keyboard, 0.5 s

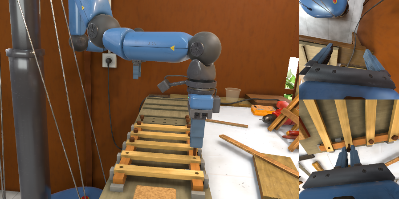R 125 243 590, 0 100 0, 9 0 100, 13. L -62 212 1436, 0 100 -1, 9 1 100, 94. Base. Camera 349, 1 24 97, 100 -4 0

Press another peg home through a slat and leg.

R> f10 x13
